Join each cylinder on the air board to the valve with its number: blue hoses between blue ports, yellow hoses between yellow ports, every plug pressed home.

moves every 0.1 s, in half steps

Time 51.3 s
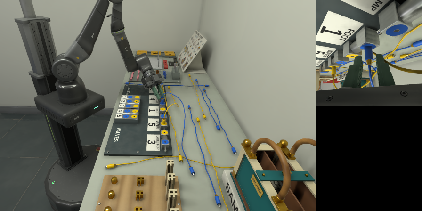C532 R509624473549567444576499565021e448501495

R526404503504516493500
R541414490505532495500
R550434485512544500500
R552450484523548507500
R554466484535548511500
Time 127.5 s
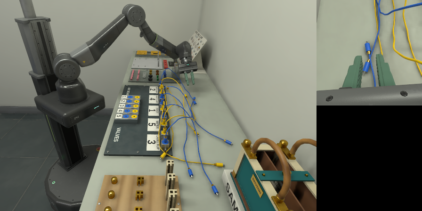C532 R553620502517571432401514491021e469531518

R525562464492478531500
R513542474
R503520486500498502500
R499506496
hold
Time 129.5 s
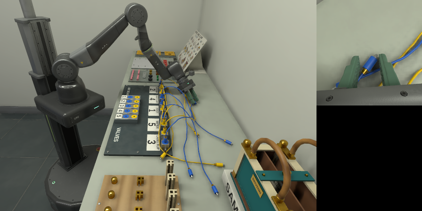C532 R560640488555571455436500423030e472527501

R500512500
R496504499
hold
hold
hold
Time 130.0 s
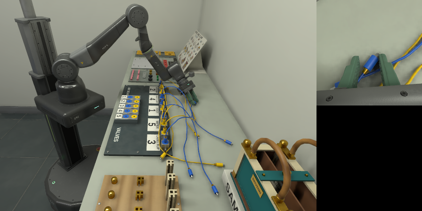C532 R560641488555570455437500422030e473528501

R498500500500502500469
hold
hold
hold
hold
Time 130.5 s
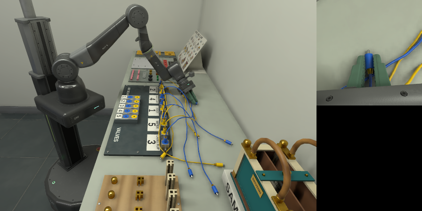C532 R560641488555570455436500423013e473528501

hold
hold
hold
hold
hold
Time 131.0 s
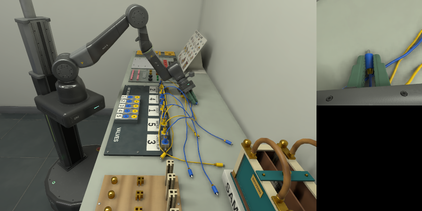C532 R560641488555570455436500423012e473528501

hold
R496482497
R495458497
R490418498505502497500
R484392497509506494500
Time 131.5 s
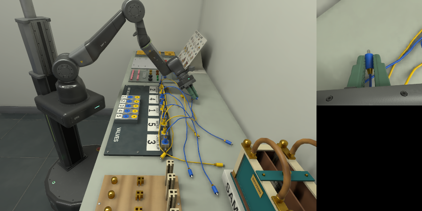C532 R559629487555571456436503424012e469522500

R469382492519516496500
R449390488530522504500
R420416480538526514500
R395446473543526521500
R382472470546526524500
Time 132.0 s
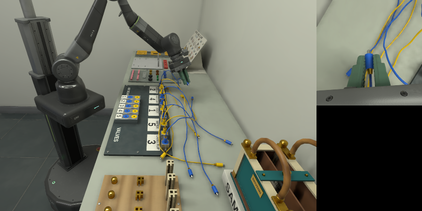C532 R540606482541587471420518442012e447500494

R377488471552526525500
R375500471556528524500
R373504471561530520500
R373506473564534515500
R375506473565538511500
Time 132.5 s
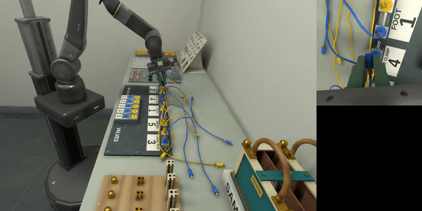C532 R506607475524596515406527480012e427488480

R376512475566544507500
R376520475566550505500
R380530476564558505500
R386540477560564506500
R394552479549562512500
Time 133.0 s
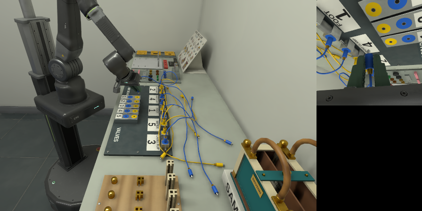C532 R475615469540577551412517544012e417485465

R405562485537552518500
R434558505523532517500
R463548523512514513500
R490528529
R505508524
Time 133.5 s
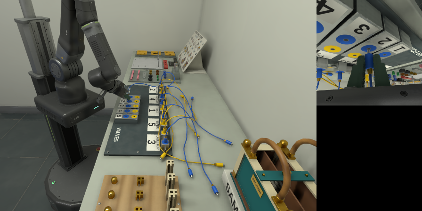C532 R464626472543573553422499563012e427491452

R505498513
R501498504
hold
hold
R502502498
hold
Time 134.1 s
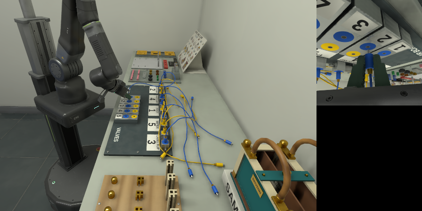C532 R464626473543573553422500563012e428491453

R502504500
R500504500
R498506500
R498508500
R500508502
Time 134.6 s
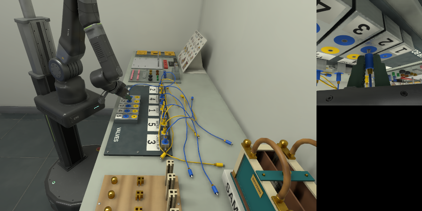C532 R464628473543573554422499563012e430492452

R500508500
hold
hold
hold
R500510500
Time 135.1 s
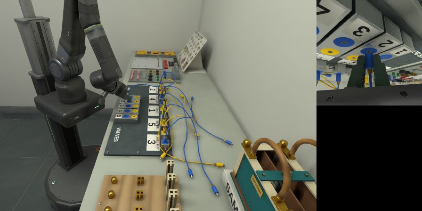C532 R464629473543572554422499563012e431492451

R500516500
R502522500
R502528502497500504500
R502530502
R502526502
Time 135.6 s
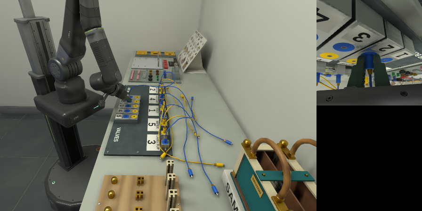C532 R464630473544571555422500563012e434495448

hold
hold
R502514500497500504500
R500506498500500502500
R500500498500500500500
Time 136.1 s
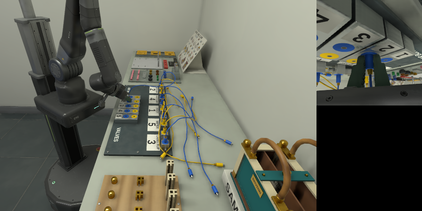C532 R464630473544571555422500563012e434495448

R500496498
hold
hold
R500496498500500500510
R500496498500500500509
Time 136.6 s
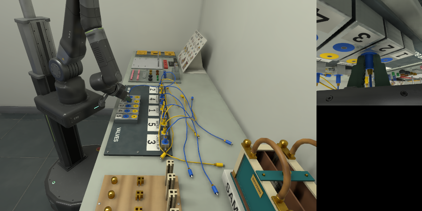C532 R464630473543571555422499563012e434495448

hold
hold
R498496500
R493484495
R488466487498500498500
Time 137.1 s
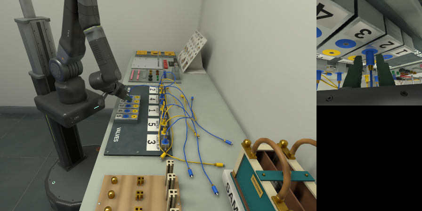C532 R464627472544571555422499563021e431493449

R489432482495502493500
R493404482495506487500
R504386493497514485500
R520384502502522488500
R549396512518526502500
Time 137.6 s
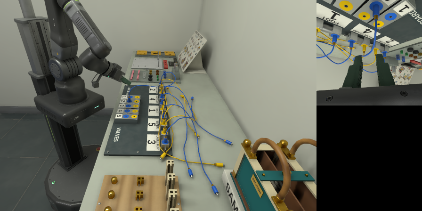C532 R466600469557567548431507572021e398480469

R578418520533530517500
R597446524544532533500
R605468525551532543500
R607484525549534549500
R607494527546536554500
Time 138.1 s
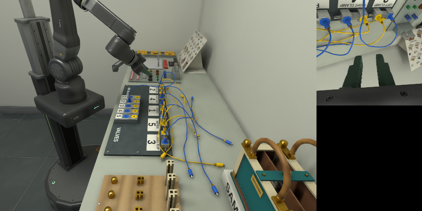C532 R493589476549564559463454581021e404481470

R607496527544540556500
R607498525542542557500
R609496526540542557500
R609498526538544556500
R607500525535546558500
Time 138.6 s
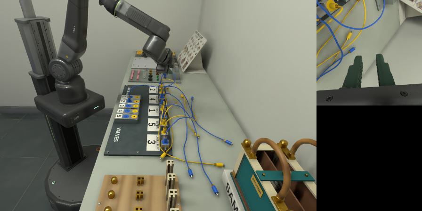C532 R523589483539564566526424559021e429489467

R607506525533546558500
R605518525531548561500
R598536522530550565500
R582560518527554569500
R563582513524556572500
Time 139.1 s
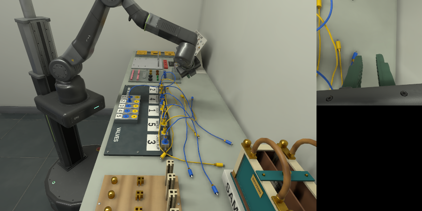C532 R549599489529567568586450513021e454504468

R539602510522554574500
R523616507518548571500
R514610511512534553500
R509594514505520534500
R503562515502508519500
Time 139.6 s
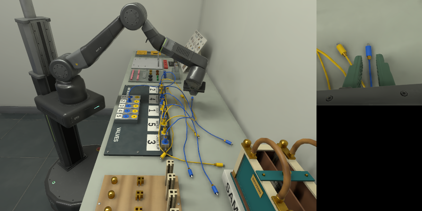C532 R555627493516571569598498479021e474525469

R500536512
R498514508500500502500
hold
hold
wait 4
R496496499
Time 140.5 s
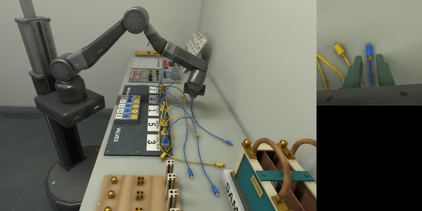C532 R556630494514571569598500479021e476528470

hold
hold
hold
R501512515
R502524529502498498500
R505530536
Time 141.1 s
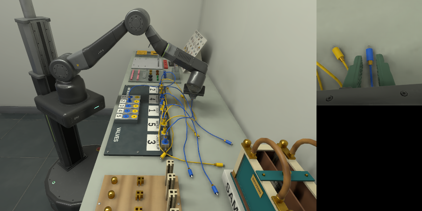C532 R556634498514570570598500480021e478530471

R504530531500498500500
R502526521
R500522510
R499514504
R498510502
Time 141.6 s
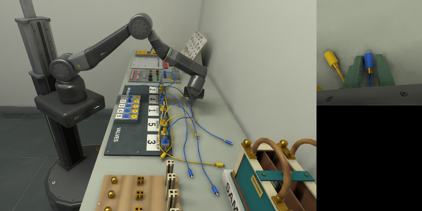C532 R557640502514571570598500481021e481535474

hold
hold
R496500499500500500479
hold
hold
hold
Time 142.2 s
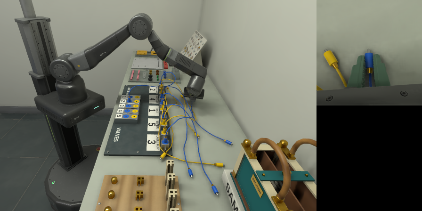C532 R557641502514570570598500481012e481535474

hold
R496500499
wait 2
R496482499
R496458499500498498500
R495420497500496492500
R491390496498492481500
R485372495497482465500
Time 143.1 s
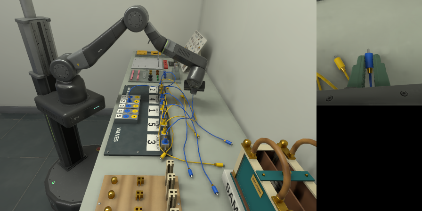C532 R557625502516570570598493484012e474525474

R481368494494472450500
R468374485486460436500
R451384478480452425500
R427406467478450424500
R407430457475450430500
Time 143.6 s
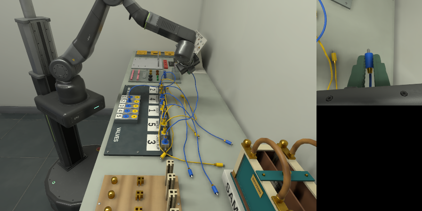C532 R546594497532565569575438523012e451501471

R393458452473452433500
R386480447470456437500
R383494444467458440500
R383502444465460442500
R382504446460462443500
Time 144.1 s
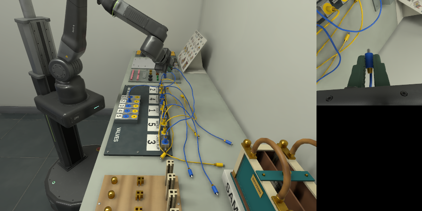C532 R515588483543563565514424564012e425487468

R385504444458466445500
R385504444456468444500
R385504442452470445500
R387506443447474449500
R389512443444476452500
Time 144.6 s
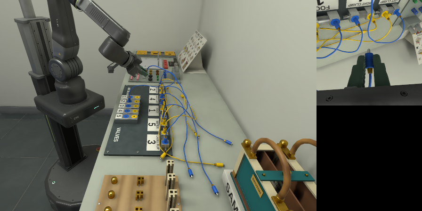C532 R484589468559562552461465585012e399480470

R391528445443478460500
R398546447445482469500
R419578457460482486500
R441604470477482502500
R469616484493482513500
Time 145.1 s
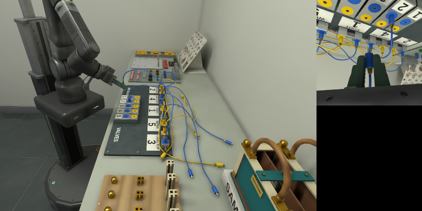C532 R460605456565566537442511581012e398481465

R490610498507484518500
R511586515509488516500
R523558527506492509500
R525530527
R520510520
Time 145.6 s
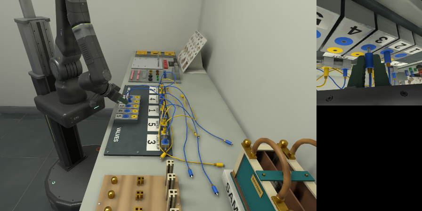C532 R463626459553571547434500575012e424491445

R510498512500500500500
hold
hold
hold
R500500500
hold
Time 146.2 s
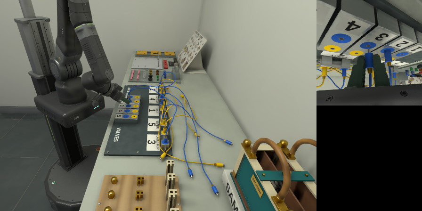C532 R464626461553571547434500575012e424491446

R500504500
R500508500500502500500
R500510500
R500510500
R500514502
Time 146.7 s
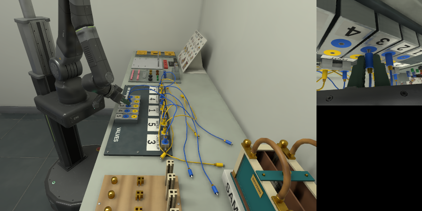C532 R465628461553570547434500576012e427493444

R500518500
R500522502
R502528502
R502528502
R502526502
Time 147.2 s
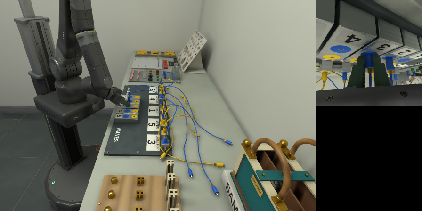C532 R465630461555568548435500576012e430496439

hold
hold
R502516500497500504500
R500506500500500502500
R500500500
